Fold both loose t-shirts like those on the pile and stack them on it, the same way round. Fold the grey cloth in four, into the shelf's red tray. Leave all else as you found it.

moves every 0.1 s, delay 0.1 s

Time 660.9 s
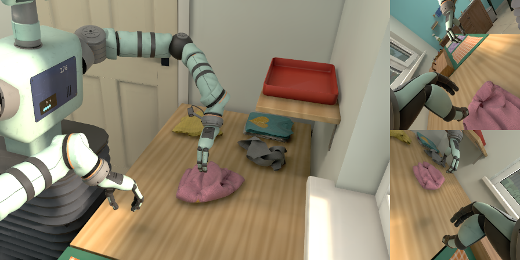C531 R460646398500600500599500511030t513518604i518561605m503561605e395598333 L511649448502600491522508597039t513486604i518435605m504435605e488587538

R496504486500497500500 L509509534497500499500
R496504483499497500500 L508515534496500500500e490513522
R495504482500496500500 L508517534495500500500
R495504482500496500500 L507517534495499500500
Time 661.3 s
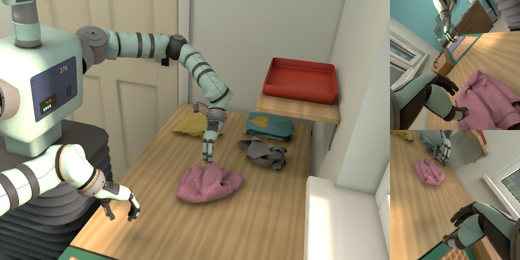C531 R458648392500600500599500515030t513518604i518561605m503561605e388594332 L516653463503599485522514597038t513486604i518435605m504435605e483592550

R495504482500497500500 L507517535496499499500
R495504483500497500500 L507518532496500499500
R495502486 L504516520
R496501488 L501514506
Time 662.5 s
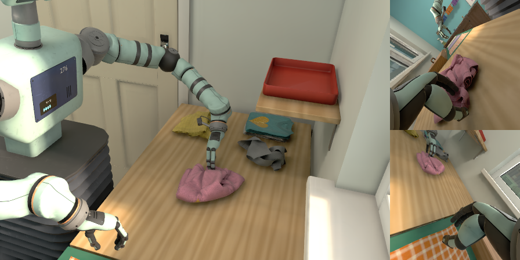C531 R454652374500600500598500521030t513518604i518561605m503561605e373581330 L519674480504597478521521595038t513486604i518435605m504435605e477607556

hold
R499498500
hold
hold
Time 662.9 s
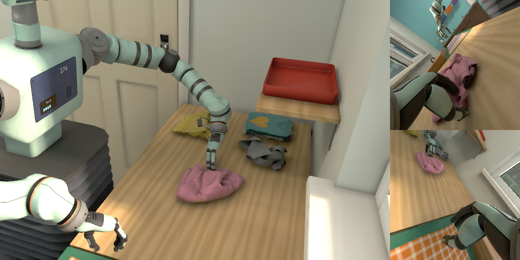C531 R454652373500600500598500521030t513518604i518561605m503561605e373581330 L519675480504597478521521595038t513486604i518435605m504435605e476607556

R499499501
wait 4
L499499500i500501500m500501500
L499499499t500498500
L498499499t500494500i500504500m500502500
L498499499t500496500i500504500m500504500
Lt500496500i500505500m500505500
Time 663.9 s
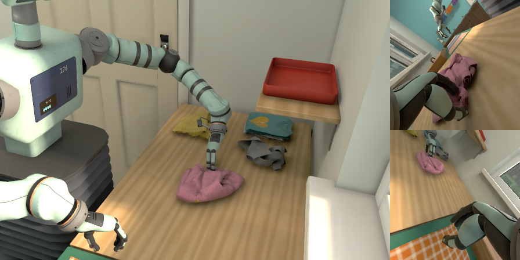C531 R454652373500600500598500521030t513518604i518561605m503561605e373581330 L519675479504597478521521595035t513484604i518437605m504436605e477607556

L499500500t500497500i500505500
L499500499t500497500i500505500m500504500
Lt500497500i500505500m500504500
L499499499t500496500i500505500m500504500
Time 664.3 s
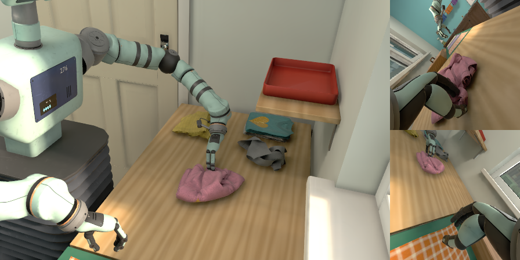C531 R454652373500600500598500521030t513518604i518561605m503561605e373581330 L519676479504597478521521595026t513480604i518443605m504441605e477608555

Li500505500m500505500
L499499500t500496500i500504500m500504500
L499499499t500496500i500505500m500505500
L498499499t500496500m500505500
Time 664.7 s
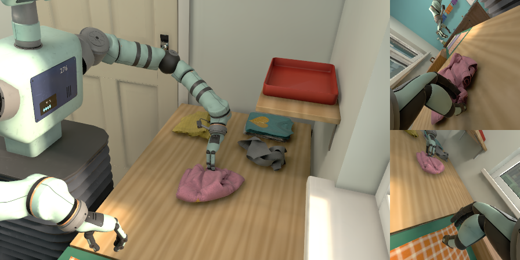C531 R454652373500600500598500521030t513518604i518561605m503561605e373581330 L519676478504597478521521595017t513477604i518448605m504446605e477608555

L498499500t500496500i500505500m500505500
L499500500t500496500i500506500m500505500
Lt500496500i500506500m500505500
L499499500t500495500i500506499m500505500
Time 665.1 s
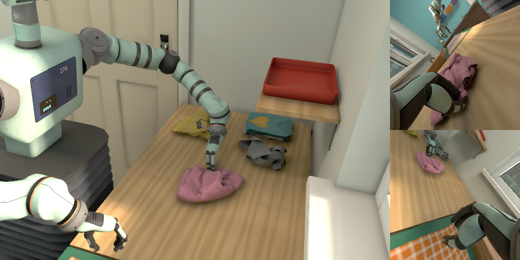C531 R454652373500600500598500521030t513518604i518561605m503561605e373581330 L519676478504597478521521595007t513473604i518453606m504452605e477608555

Lt500495500i500507498m500505500
Lt500494500i500506498m500505500
L499498500t500493499m500506499
L499492499t500496499i500502500m500502499
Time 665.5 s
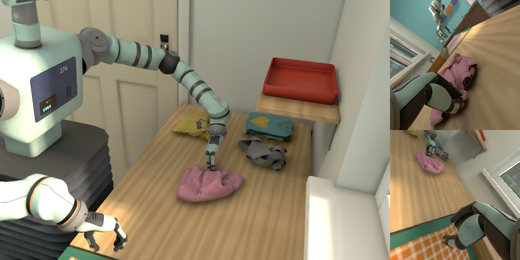C531 R454652373500600500598500521030t513518604i518561605m503561605e373581330 L519676478504597478521521595001t513470605i518457606m504456606e477608555

L498486497t501491497i499505498m500503498
L498483496t501486496i499508497m500504498
L497483496t501484495i499509497m500505498
L498483496i499508497
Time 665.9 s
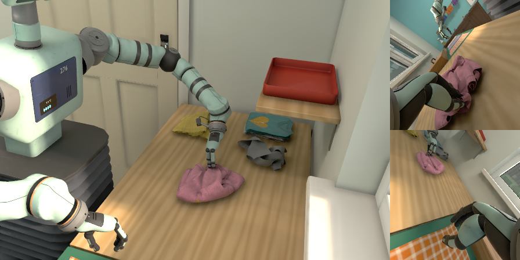C531 R454652373500600500598500521030t513518604i518561605m503561605e373581330 L518672476504597478521521596000t512470605i518459605m503458605e477605556

L498483496i498509497m501505498
L497483496t502484494
L498484497
L498490498t502484495
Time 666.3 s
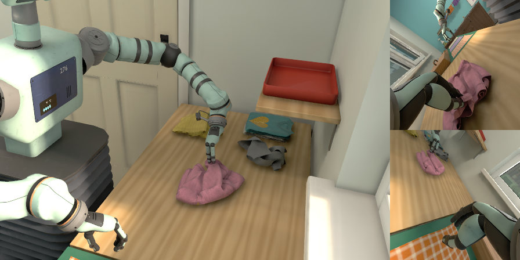C531 R454652373500600500598500521030t513518604i518561605m503561605e373581330 L518665474504597478521521596000t512469605i518458605m503459606e478601557

hold
hold
Lm500506497
hold
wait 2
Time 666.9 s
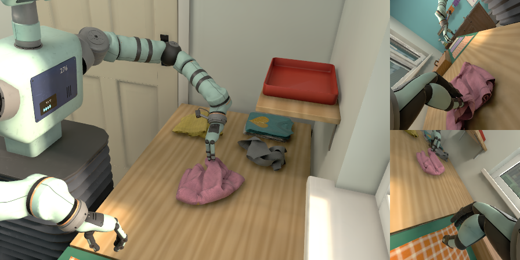C531 R454652373500600500598500521030t513518604i518561605m503561605e373581330 L517662474504597478521521595000t512469606i518458606m503459606e478600557

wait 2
L498485495
L496472489501500499500
L495469485502500498500
L494470482
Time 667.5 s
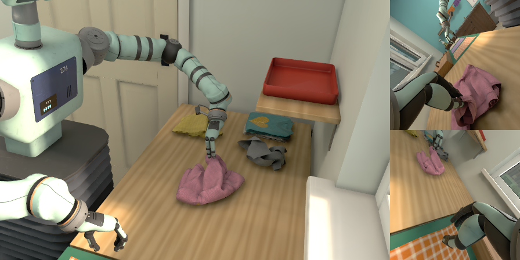C531 R454652374500600500598500521030t513518604i518561605m503561605e373581330 L517657471505598479521520596000t512469606i518458605m503459606e479597557

L493472480501500499500
L493475478501500499500
L492477476501500499500
L492479475501500499500e509483483
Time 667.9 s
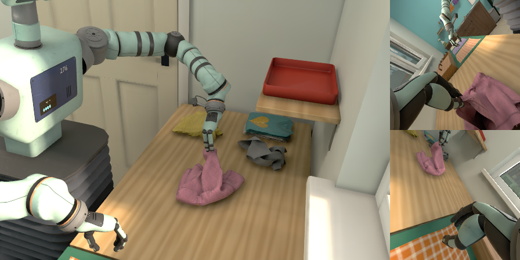C531 R454652373500600500598500521030t513518604i518561605m503561605e373581330 L515645462507598481522517596000t512469606i518458605m503459606e482589553

L491481474501500498500e510484479
L491483472501499498500
L491486471501499499500
L490489470501500499500
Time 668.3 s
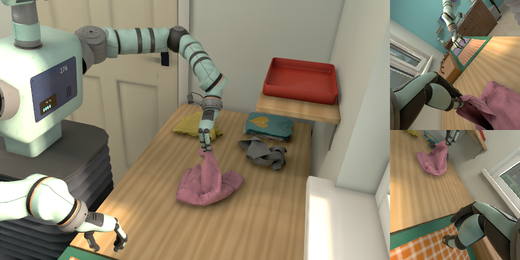C531 R454652373500600500598500521030t513518604i518561605m503561605e373581330 L511637450509598483521515597000t512469606i518458605m503459606e486583545

L490491469501500498500
L490494469501500498500
L490496469501500499500
L490499470501500499500
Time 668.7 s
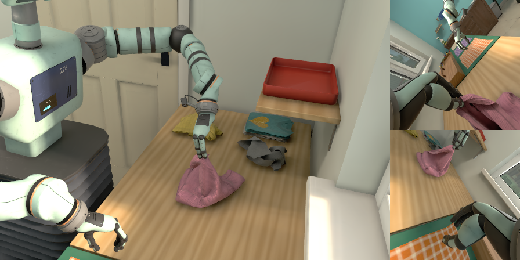C531 R454652373500600500598500521030t513518604i518561605m503561605e373581330 L508634436511598485522512597000t512469606i518458605m503459606e490579533

L491502470501500498500e503495468
L491504470501500498500
L491506471501500498500
L491509473501500498500
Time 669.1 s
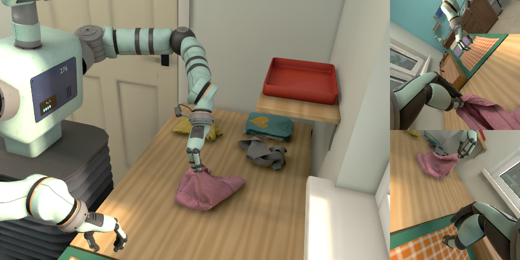C531 R454652373500600500598500521030t513518604i518561605m503561605e373581330 L504635422513598488522509597000t512469606i518458605m503459606e491578519

L491512474
L492514475501499499500
L492516477501499498500
L492518478501500498500
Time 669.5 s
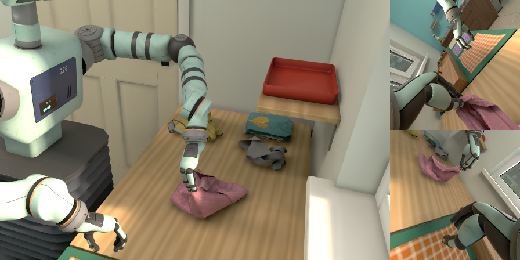C531 R454652373500600500598500521030t513518604i518561605m503561605e373581330 L501641409514598490522507597000t512469606i518458605m503459606e490580506

L493520481501500498500
L494521483501500498500
L495522485501500498500
L495524487501500498500
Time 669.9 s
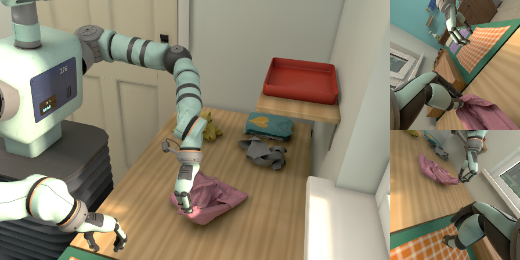C531 R454652373500600500598500521030t513518604i518561605m503561605e373581330 L498650400517598492522504598000t512469606i518458605m503459606e487586495

L496525490e490516481
L496526493501500498500e490516484
L497526496501500498500e490519487
L498525498501500498500
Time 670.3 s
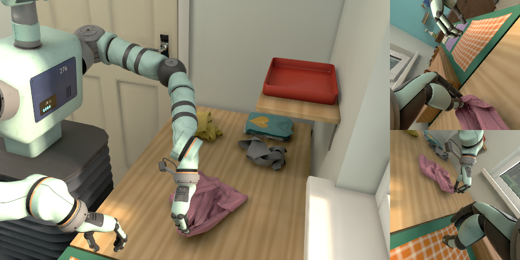C531 R454652373500600500598500521030t513518604i518561605m503561605e373581330 L497662394519598494522502598000t512469606i518458605m503459606e483593487

L499514500
L499503501
hold
hold
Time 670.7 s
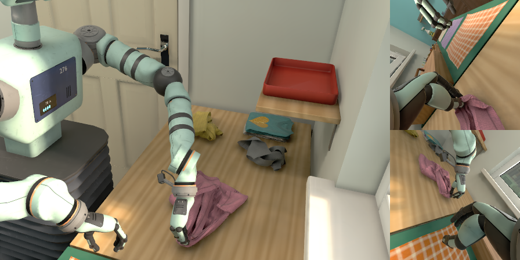C531 R454652373500600500598500521030t513518604i518561605m503561605e373581330 L497670394521598495522500598000t512469606i518458605m503459606e481598484

hold
hold
L499498503
hold
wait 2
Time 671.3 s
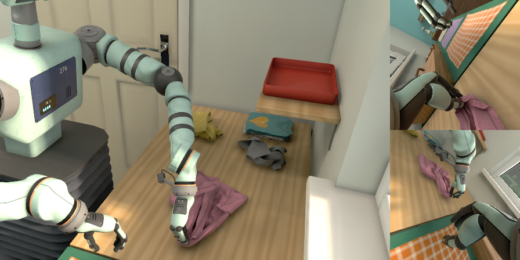C531 R454652373500600500598500521030t513518604i518561605m503561605e373581330 L497670394521598495522500598000t512469606i518458605m503459606e481598485

R502497509500498500500 L505487505499497501500
R504495516500496500500 L512475508497493502500
R505495519500496500500 L514472509496492502500
R505495520500496500500 L513472509496493502500
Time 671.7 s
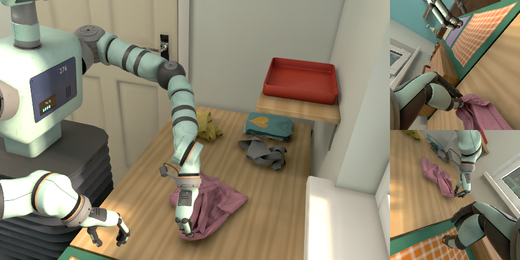C531 R455651377500600500597500525030t513518604i518561605m503561605e375583330 L500663396519598494515503599000t512469606i518458605m503459606e483595487

R505495519500496500500 L513472509497493502500
R505494519500496500500 L513472509497492502500
R505495519500496500500 L515473510497491502500
R506496520500496499500 L516474513497490502500e505480512
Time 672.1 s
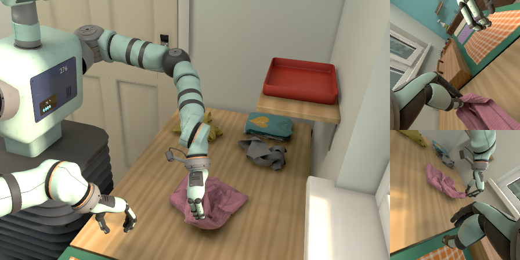C531 R457650386500600500595500531030t513518604i518561605m503561605e381587330 L507651399517598491503509600000t512469606i518458605m503459606e487586493

R506496520500496499500 L517474514497490502500e504479512
R505496520500496500500 L517474514497489502500
R505496520500495500500 L517475514497489502500
R505496520500495500500 L517474514498489502500
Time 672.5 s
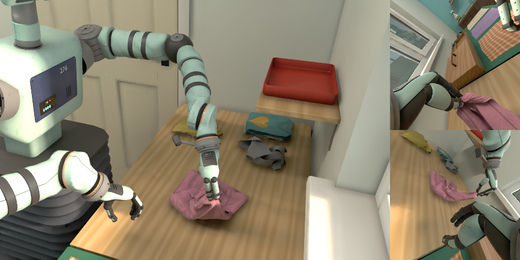C531 R460649394500600500593500537030t513518604i518561605m503561605e388593331 L515641405516598489486513598000t511469606i518458605m503459606e489577499

R506496520500496500500 L517473514498489502500
R506497520500496500500 L517474515497489501500
R506497520500495500500 L517474514497489501500
R505496519500496500500 L516476513498490502500
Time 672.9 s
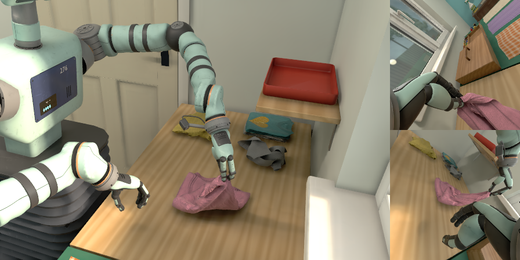C531 R463648403500600500590500543030t513518604i518561605m503561605e396597334 L523629411515598488469517594000t511469606i518458605m503459606e489569505

R502497512500498500500 L509485509499494501500
hold
L499498501
hold
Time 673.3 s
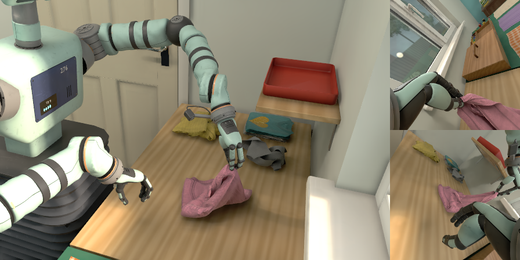C531 R464647407500600500589500546030t513518604i518561605m503561605e401599335 L527625414515598487462517591000t511469606i518458605m503459606e489566508

hold
R500498501
hold
L498499501
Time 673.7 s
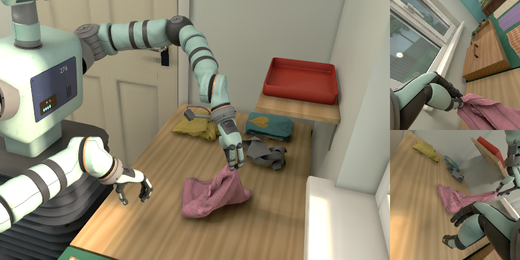C531 R464647407500600500589500546030t513518604i518561605m503561605e401599335 L527625414515598488462517591000t511469606i518458605m503459606e489566508

hold
hold
L499499501
hold
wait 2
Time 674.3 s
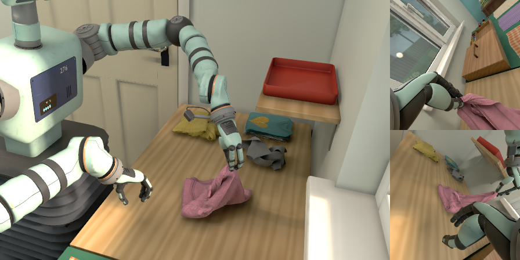C531 R464647407500600500589500546030t513518604i518561605m503561605e401599335 L527625413515598488462517591000t511469606i518458605m503459606e489566508

hold
R510501510498497498500t500499500i500501500m500501500
R521503519496495497500t500497500i500502500m500502500
R525503522495494497500
R525502522495494497500i500502500m500502500
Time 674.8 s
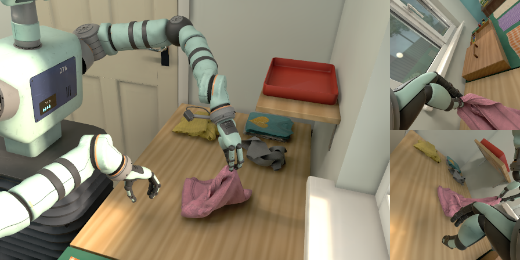C531 R470649412502600497586500550032t513517604i518562605m503562605e407602338 L526625413515598488462517591000t511469606i518458605m503459606e489566508

R524502522495494497500t500498500i500502500m500502500
R523503521495494496500t500498500i500503500m500503500
R523503521496494496500t500498500
R522502519496495497500
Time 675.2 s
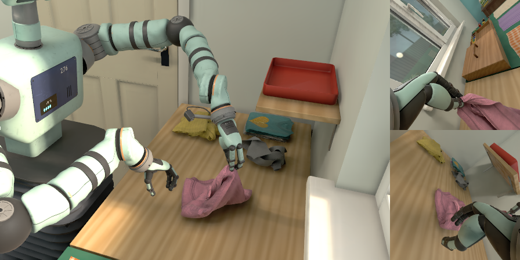C531 R482651421508599489581500558037t512515604i518564605m503565605e420606347 L527625414515598488462517591000t511469606i518458605m503459606e489566508

R513501512497497498500e508522517
R503499505e492541516
Re485548519
Re485547524
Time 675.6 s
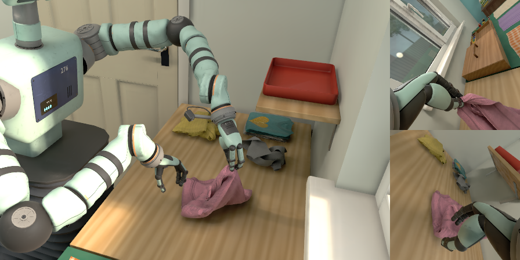C531 R487651425510599487579500562039t512514604i518565605m503566605e424616355 L527625414515598487462517591000t511469606i518458605m503459606e489566508

R499498500500500499500e485545530
R501499501t500498500i500501500m500501500e488540534
R509501508498498498500
R519503517496496497500
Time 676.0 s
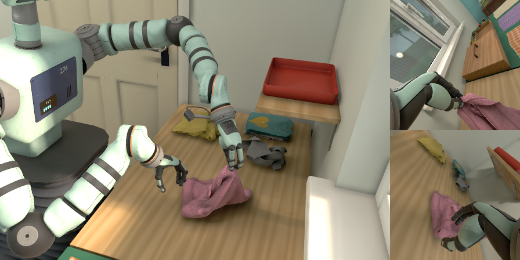C531 R487652426511599487578500562040t512513604i518566605m503566605e418636367 L527625414515598488462517591000t511469606i518458605m503459606e489566508

R525504520495495498500
R526506519495496499500
R526507519495496499500
R527506519495496500500
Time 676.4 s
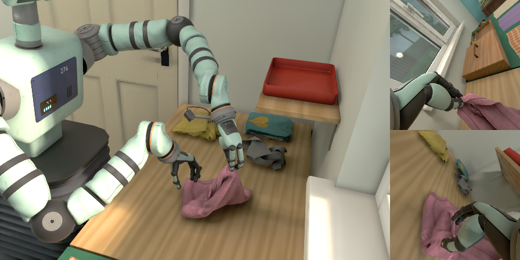C531 R499655433514597481574503567042t512512604i518566605m503566605e426635376 L527625414515598488462517591000t511469606i518458605m503459606e489566508

R527506518495496500500
R527506518495496499500
R527507519496496499500
R526506517496496499500
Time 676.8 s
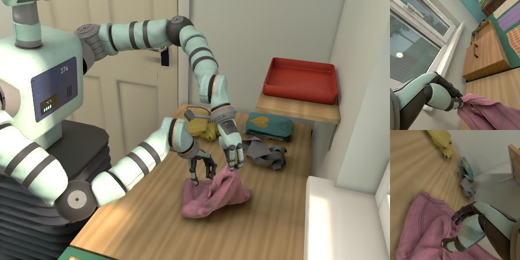C531 R511658442514596474570509571042t512512604i518566605m503566605e435630386 L527625414515598488462517591000t511469606i518458605m503459606e489566508

R517507511497497499500
R506509504
R501510500
R500510499
